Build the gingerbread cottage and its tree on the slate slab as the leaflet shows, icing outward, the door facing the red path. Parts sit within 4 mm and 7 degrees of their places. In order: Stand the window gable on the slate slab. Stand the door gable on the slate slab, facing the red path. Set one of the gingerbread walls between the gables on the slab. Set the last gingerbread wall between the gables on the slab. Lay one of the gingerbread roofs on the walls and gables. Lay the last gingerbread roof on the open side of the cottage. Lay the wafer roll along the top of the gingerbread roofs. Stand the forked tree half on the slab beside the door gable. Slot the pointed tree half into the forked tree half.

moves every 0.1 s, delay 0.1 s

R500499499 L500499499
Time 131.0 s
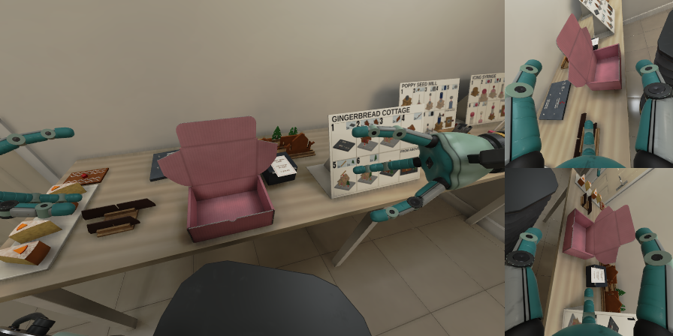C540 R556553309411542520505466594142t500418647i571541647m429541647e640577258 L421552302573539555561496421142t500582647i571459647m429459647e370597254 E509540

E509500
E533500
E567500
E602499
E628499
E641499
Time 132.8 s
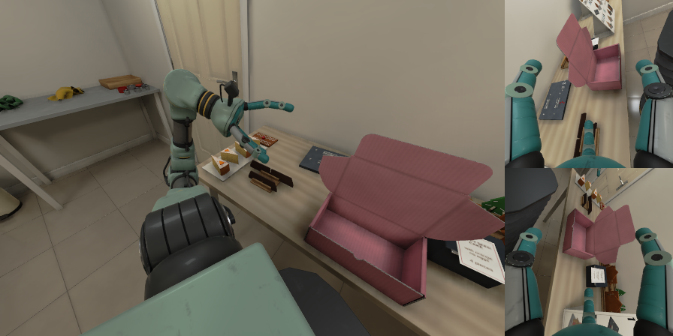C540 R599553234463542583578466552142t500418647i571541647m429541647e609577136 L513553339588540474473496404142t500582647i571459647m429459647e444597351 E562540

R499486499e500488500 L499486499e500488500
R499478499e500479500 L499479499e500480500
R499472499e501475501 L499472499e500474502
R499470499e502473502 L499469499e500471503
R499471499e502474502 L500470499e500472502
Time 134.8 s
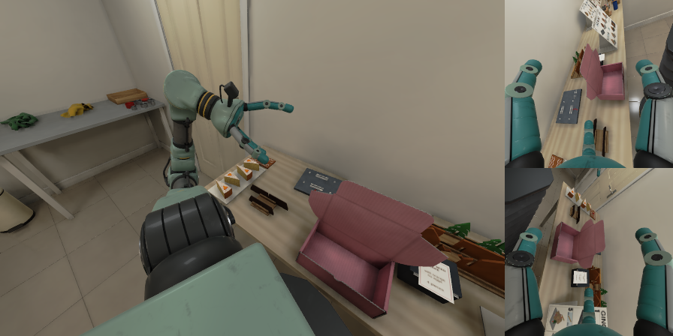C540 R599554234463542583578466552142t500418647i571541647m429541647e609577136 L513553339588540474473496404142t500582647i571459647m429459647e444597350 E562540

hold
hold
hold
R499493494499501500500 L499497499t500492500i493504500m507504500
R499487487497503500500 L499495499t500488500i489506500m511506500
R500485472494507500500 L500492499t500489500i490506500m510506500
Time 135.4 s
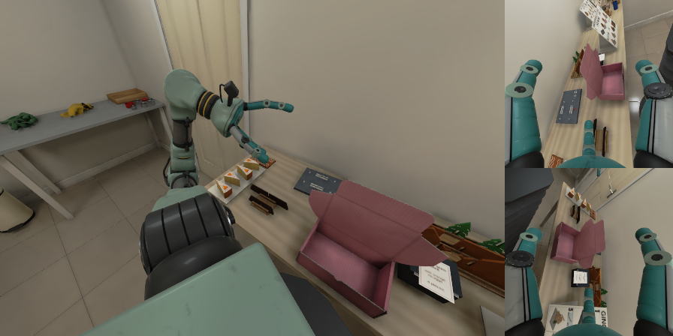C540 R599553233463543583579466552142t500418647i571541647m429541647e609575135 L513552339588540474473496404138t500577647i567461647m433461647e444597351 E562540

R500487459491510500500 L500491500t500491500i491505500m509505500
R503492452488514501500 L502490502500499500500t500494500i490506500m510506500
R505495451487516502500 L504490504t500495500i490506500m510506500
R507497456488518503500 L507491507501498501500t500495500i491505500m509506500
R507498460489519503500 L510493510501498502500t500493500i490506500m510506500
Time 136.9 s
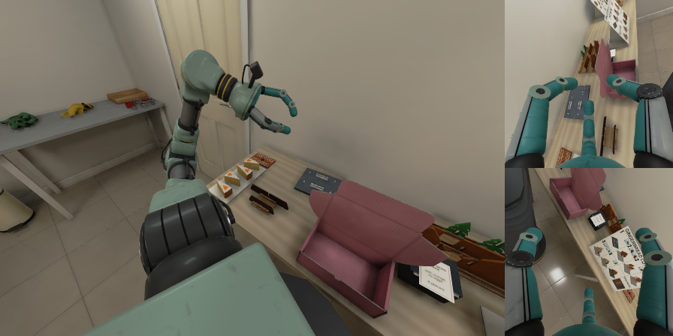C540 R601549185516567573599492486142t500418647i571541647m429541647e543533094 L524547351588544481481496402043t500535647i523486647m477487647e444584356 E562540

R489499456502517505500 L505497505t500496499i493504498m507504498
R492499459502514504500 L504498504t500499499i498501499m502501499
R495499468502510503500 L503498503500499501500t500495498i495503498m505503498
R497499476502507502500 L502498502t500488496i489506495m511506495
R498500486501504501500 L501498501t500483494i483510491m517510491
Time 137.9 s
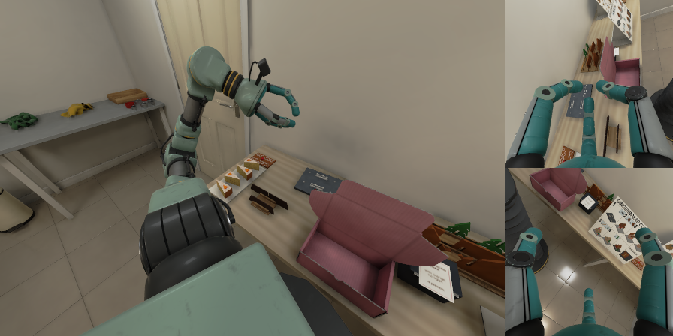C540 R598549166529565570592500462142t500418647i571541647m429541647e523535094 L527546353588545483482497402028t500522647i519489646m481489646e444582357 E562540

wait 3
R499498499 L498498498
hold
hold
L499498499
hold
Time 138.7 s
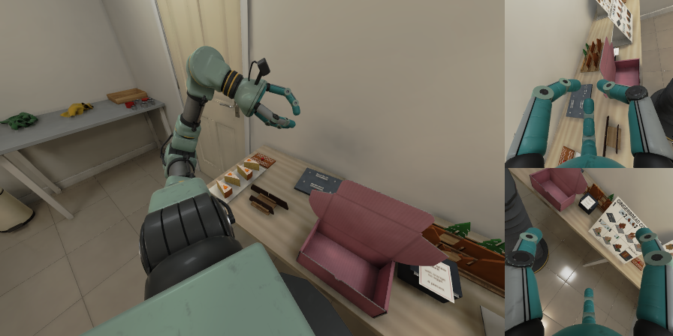C540 R598549166529565570592500462142t500418647i571541647m429541647e523535094 L526546353588545483482497402030t500523647i520489647m480488647e444582357 E562540

hold
B500501499
B498503493
R499499499 B494507483
B491513471
B488518461
B485523450
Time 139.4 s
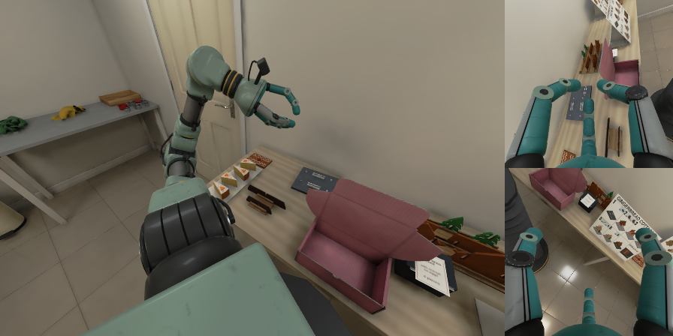C540 R597549166529565570592500462142t500418647i571541647m429541647e521535095 L526546353587545483482497402030t500523647i520489647m480488647e443582358 E562540

B481527441
B479531432
B478534426
B477537420
B475540416
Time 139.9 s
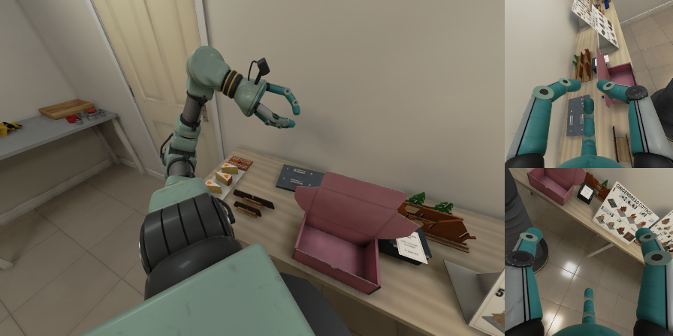C540 R598549166529565570592500462142t500418647i571541647m429541647e517535095 L526546353588545483482497402030t500523647i520489647m480488647e446582360 E562540

B474541413
B474541412
B475540413
B475539415
B476538419
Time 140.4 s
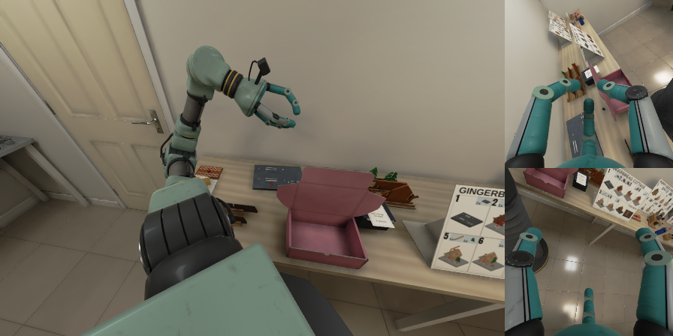C540 R598549166529565570592500462142t500418647i571541647m429541647e523535094 L527546353588545483482497402030t500523647i520489647m480488647e444582358 E562540

B478535424
B480532431
B481528439
B483524448
B487519458
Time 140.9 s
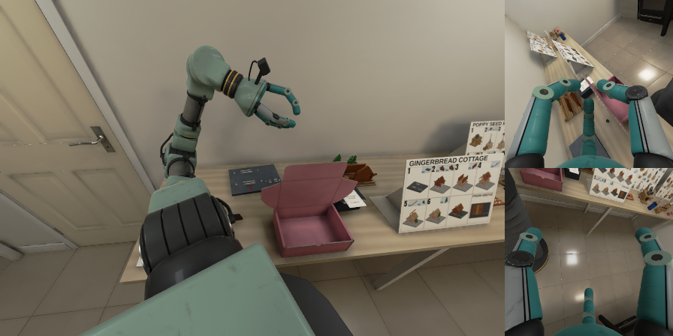C540 R598548166529565570592500462142t500418647i571541647m429541647e520535094 L527546353588545483482497402030t500523647i520489647m480488647e445582358 E562540

B491514468
B494509480
B497504491
hold
hold
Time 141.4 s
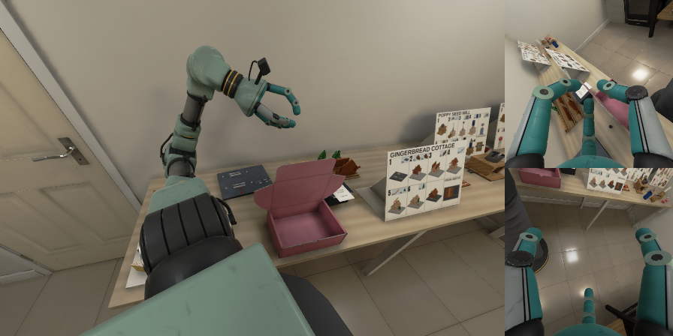C540 R598548166529565570592500462142t500418647i571541647m429541647e523535094 L527546353588545483482497402030t500523647i520489647m480488647e445582357 E562540

hold
hold
hold
L503502506
L510505514500499501500
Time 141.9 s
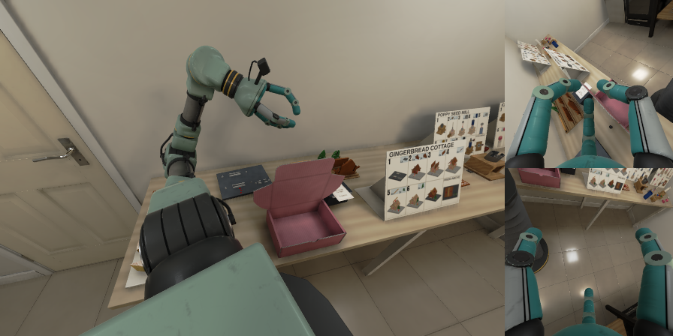C540 R598549166529565570592500462142t500418647i571541647m429541647e523535094 L526546353588545483482497402030t500523647i520489647m480488647e444582357 E562540

L521511526500498501500
L529515536501497502500
L535520543501496502500
L537523547501495503500
L539526547501494503500
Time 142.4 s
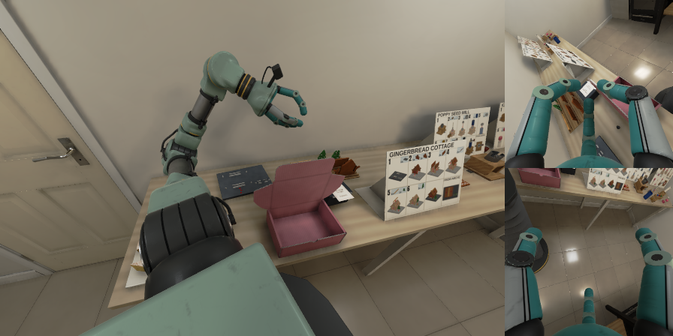C540 R598549166529565570592500462142t500418647i571541647m429541647e523535094 L535551365587547485485497401030t500523647i520488647m480488647e444579358 E562540

L538526545501493503500
L532524538502493503500
L526521530502494503500
L521518523501495502500
L519517520501495502500
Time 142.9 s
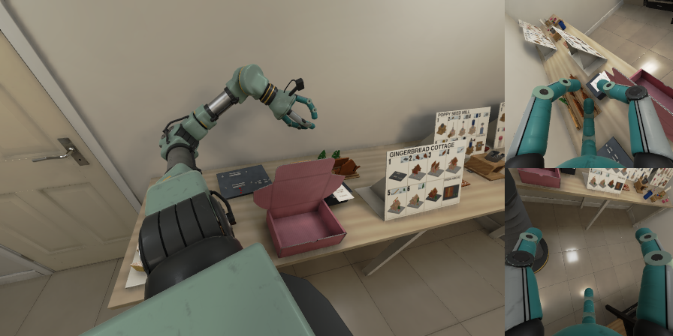C540 R598549166529565570592500462142t500418647i571541647m429541647e522535094 L551563383585552493493498400030t500523647i520488647m480488647e446568361 E562540

L516516518500495502500e506485504
L513516516501495502500e513502505
L513516513500496501500
L513517512501496502500
L514518512500496502500
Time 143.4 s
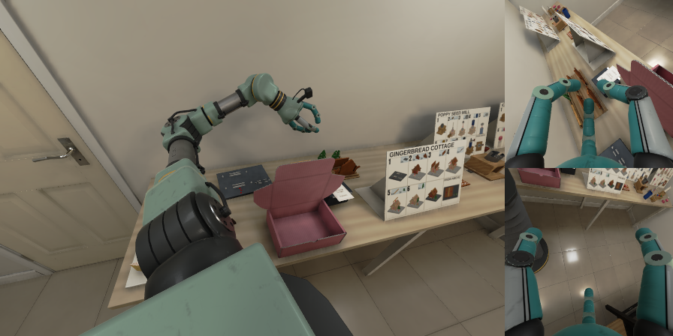C540 R598549166529565570592500462142t500418647i571541647m429541647e522535094 L558571392584555499500498400030t500523647i520488647m480488647e450564364 E562540

L518527515501494503500
L524540518501492504500
L528551520501491506500
L529555520500491506500
L529556521500492505500
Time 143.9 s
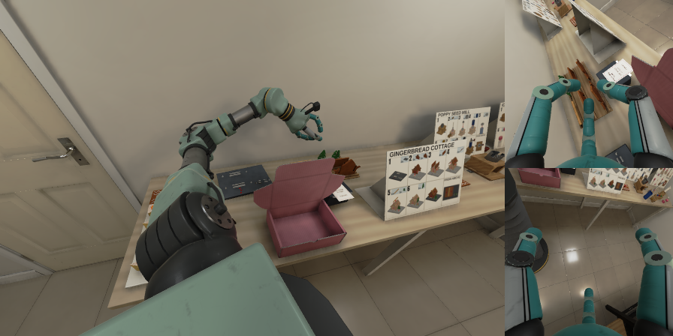C540 R598548166529565570592500462142t500418647i571541647m429541647e522535094 L568588400580560508510499401030t500523647i520488647m480488647e463576365 E562540

L528555521500492504500
L527554522501493503500
L525552521501494503500
L520548517501496502500
L514542512500497502500
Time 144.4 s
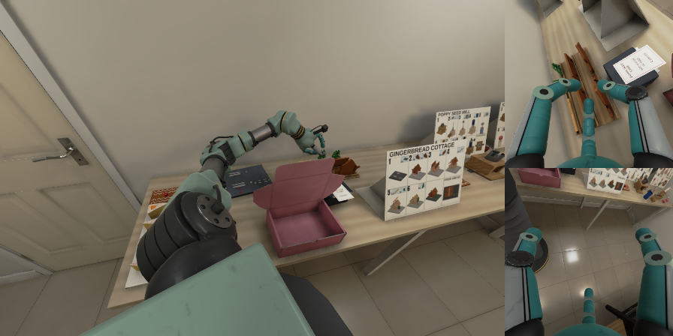C540 R597549166529565570592500462142t500418647i571541647m429541647e522535094 L579610409575564515520499402030t500523647i520488647m480488647e475585364 E562540

L507533507e516517493
L502523503500498501500e510513494
L499512501
hold
hold
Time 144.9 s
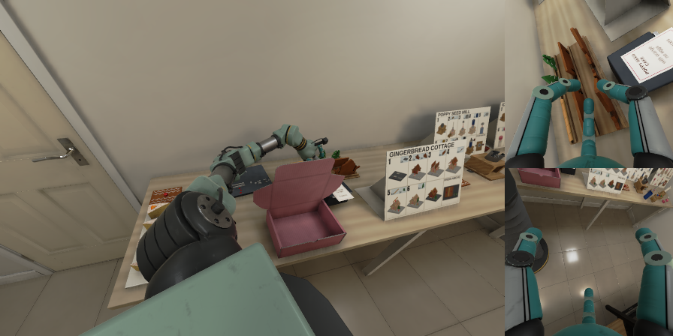C540 R597549166529565570592500462142t500418647i571541647m429541647e522535094 L582625413573566517523500403030t500523647i520488647m480488647e482592362 E562540

hold
L500503499
L501509498
L501518498
L500523498
L500525499501499500500
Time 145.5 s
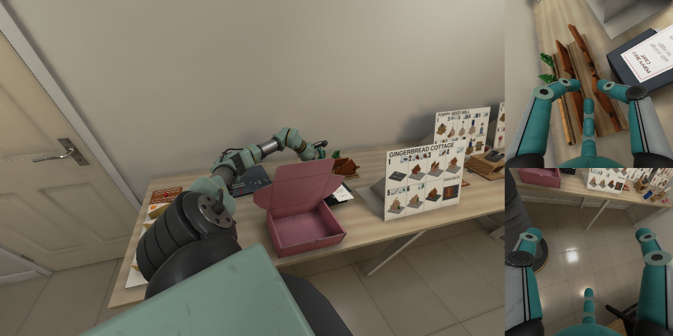C540 R597549166529565570592500462142t500418647i571541647m429541647e522535094 L583629413573566517523500403030t500523647i520488647m480488647e483595361 E562540

L500522499
L499517499
L499511500500500500500
L499505499
hold
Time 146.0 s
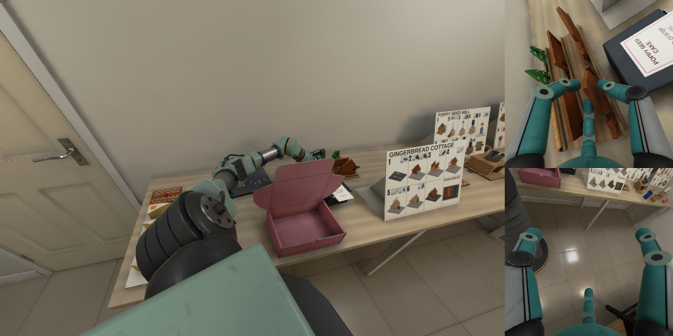C540 R597549166529565570592500462142t500418647i571541647m429541647e522535094 L583638413573566518524500403030t500523647i520488647m480488647e484598359 E562540

hold
Lt500495500i497502500m503502500
Lt500494500i496503500m504503500
Lt500494500i496503500m504503500
Lt500494500i496503500m504503500
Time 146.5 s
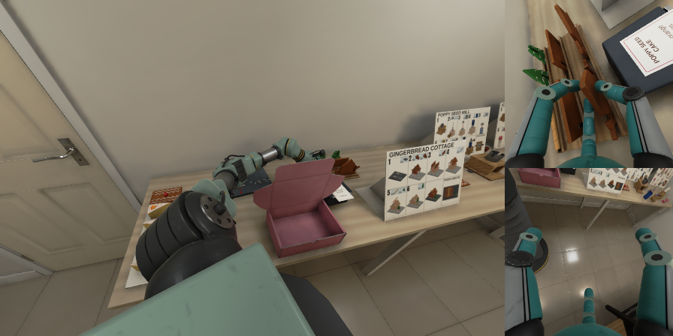C540 R597549166529565570592500462142t500418647i571541647m429541647e522535094 L583638412573566518524500403021t500517647i517491647m483491647e484598359 E562540

Lt500494500i495502500m505502500
Lt500494500i495502500m505502500
Lt500500499i495503500m505503500
Li495504499m500501499
Li494504499m499500499
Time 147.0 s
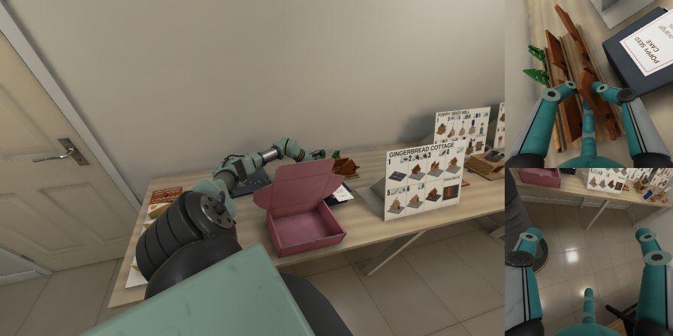C540 R597549166529565570592500462142t500418647i571541647m429541647e522535094 L583638413573566518524500403013t500514647i512492648m488493647e484598359 E562540

Li494504499
Lt500499500
Li495504499
Lt500491496i490507493m510506495
Lt500483491i480513485m520512488
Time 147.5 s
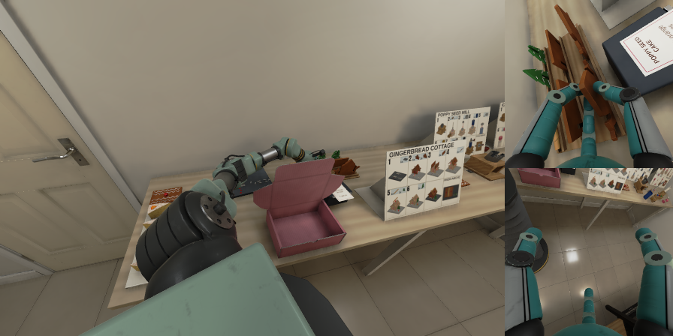C540 R597549166529565570592500462142t500418647i571541647m429541647e522535094 L583638413573566518524500403008t500515647i506495647m488493646e484598359 E562540

Lt500477486i475516477m525515481
Li477516479m520512484
Lm521513484
Lt500479488
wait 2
L499493500
L499487500
L499477499501499500500
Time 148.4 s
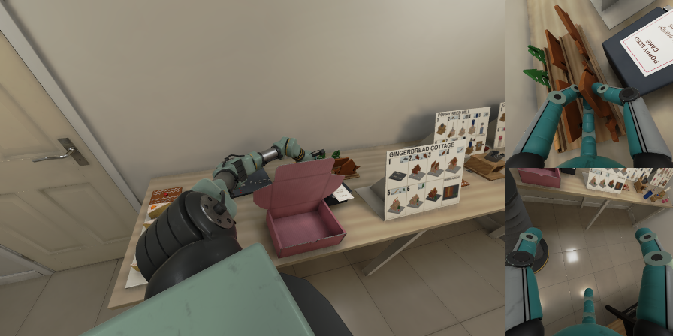C540 R597549166529565570592500462142t500418647i571541647m429541647e522535094 L583637413573566518524500403002t500513646i504495645m493495643e484597359 E562540

L497468498502497501500
L491455496504494502500
L483445494506491504500e476477510
L470443490507490505500e466473510
L459447489508489505500
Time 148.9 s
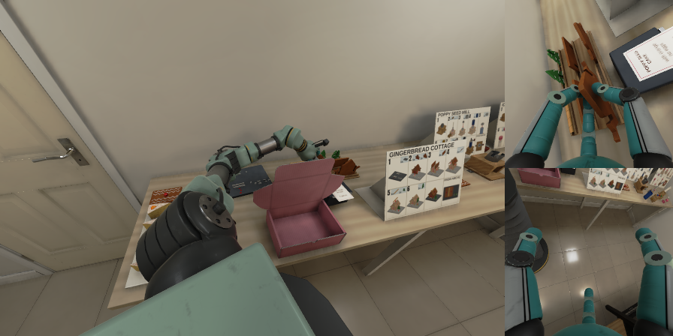C540 R597549166529565570592500462142t500418647i571541647m429541647e522535094 L579621412569567527531506405002t500513646i504495645m493495643e478591362 E562540

L448457489507489504500
L442466489507490504500
L438477492505492503500
L439484495505493503500
L441492499503494502500
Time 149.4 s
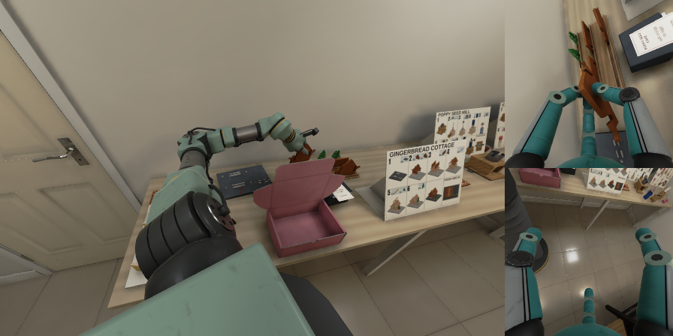C540 R597549166529565570592500462142t500418647i571541647m429541647e522535094 L554604408559567545545519413002t500513646i504495645m493495643e451570363 E562540

L443498502503496502500i478517480e463398487
L442504506501497501500e474408483
L438509511
L434513515499498499500
L433517518498500499500
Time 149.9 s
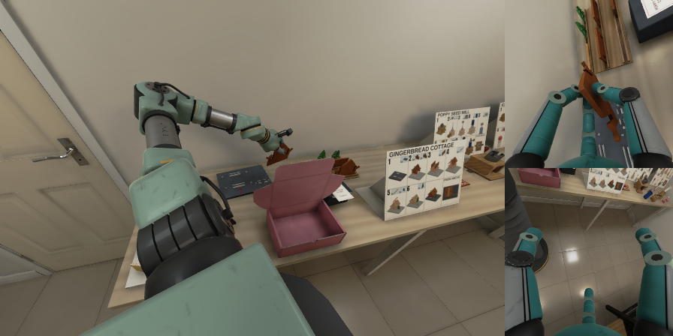C540 R598549166529565570592500462142t500418647i571541647m429541647e522535094 L528607411556566549549522415002t500513646i504495645m493496643e438535356 E562540

L434520519497502498500
L435521520496503498500
L436520519495505497500
L435517518494506496500
L435516516494508496500e508500505
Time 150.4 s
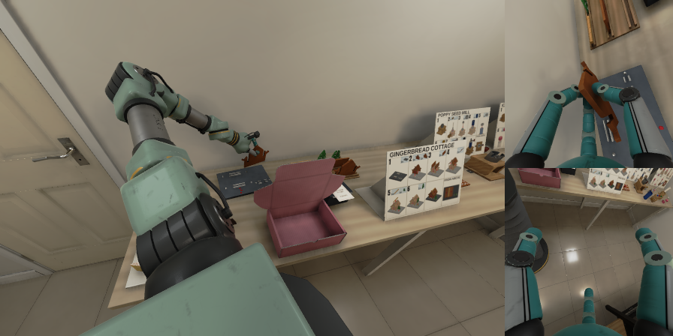C540 R598549166529565570592500462142t500418647i571541647m429541647e523535094 L503615419560567544546516413002t500513646i504495645m493496643e435529352 E562540

L437517513493509495500
L444521510493509496500
L455525506493508496500
L470526503494507497500
L484523501496506497500
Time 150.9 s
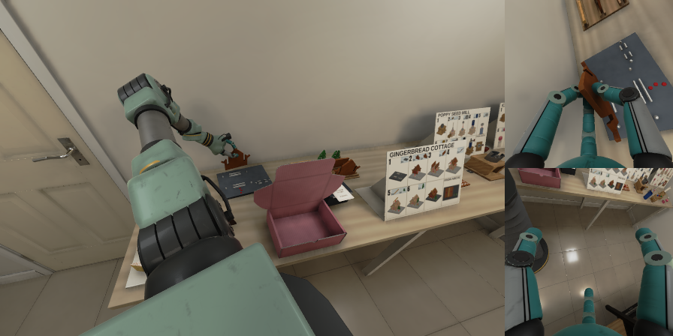C540 R598549166529565570592500462142t500418647i571541647m429541647e523535094 L479624424569566529536504407002t500513646i504495645m493496643e438535355 E562540

L493516500
L498508499
L500502499500500500500t500478487i479517481
hold
hold
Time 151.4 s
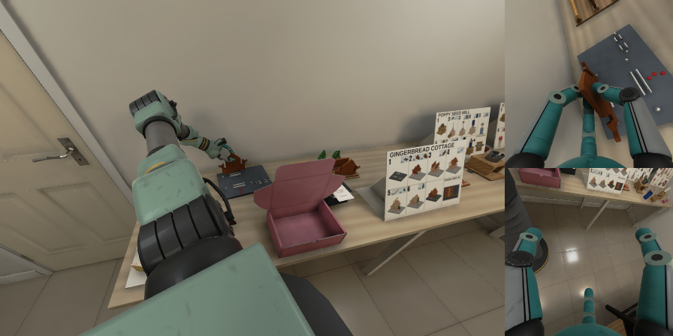C540 R598549166529565570592500462142t500418647i571541647m429541647e523535094 L476630424572565524532500405002t500513646i504495645m493496643e438544357 E562540

hold
hold
hold
L500497499
L501497499
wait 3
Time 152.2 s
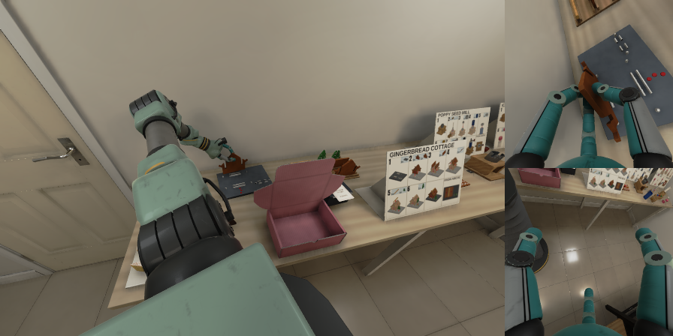C540 R598549166529565570592500462142t500418647i571541647m429541647e523535094 L476630424572566524532500405002t500513646i504495645m493496643e438544358 E562540

hold
L500499498501502500500
L501499498501503500500
L501500498502504500500
L501500498502504500500
L501502498
L501503498
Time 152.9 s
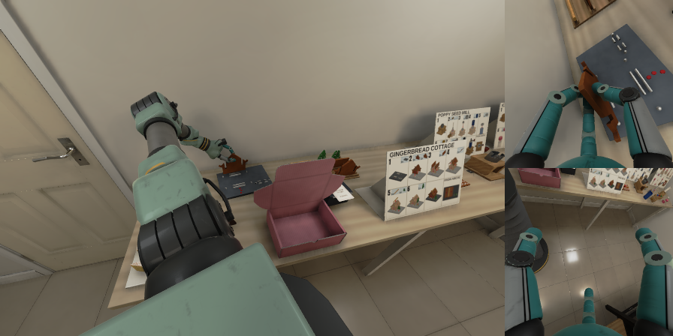C540 R598549166529565570592500462142t500418647i571541647m429541647e523535094 L477631423573565522527502404002t500513646i504495645m493496643e438545358 E562540

L500504499
L500504499
L499505499
L500505499
L500505499
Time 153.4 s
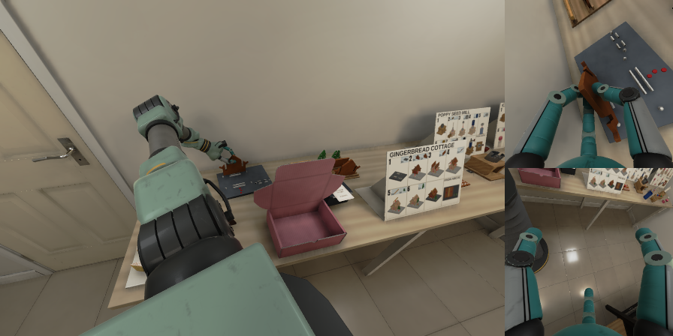C540 R598549166529565570592500462142t500418647i571541647m429541647e523535094 L477633423573565522527502404002t500513646i504495645m493496643e438548358 E562540

L500505499
L500505499
L500505499
L500505499
L500505499
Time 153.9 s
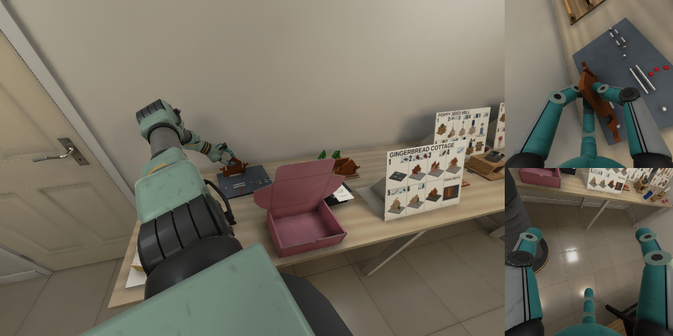C540 R598549166529565570592500462142t500418647i571541647m429541647e523535094 L477636423573565522527502404002t500513646i504495645m493496643e439550359 E562540

hold
L500498499
hold
Li480518482
hold
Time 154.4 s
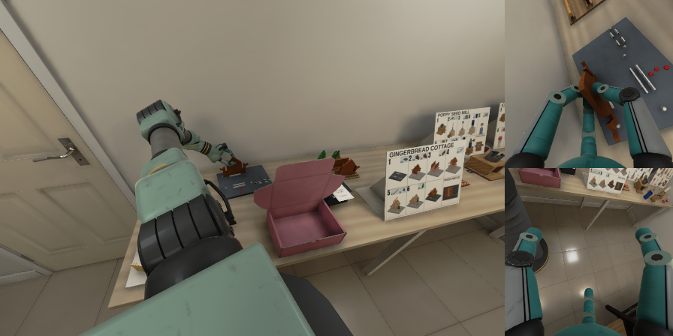C540 R598549166529565570592500462142t500418647i571541647m429541647e523535094 L477636424573565522527502404002t500513646i504495645m493496643e439551359 E562540

hold
hold
Lt500485492i486512489m514508490
Lt500496498i496503498m503502498
L500499499t500501500i501500500m499500500
Lt500502500i502499500m498499500
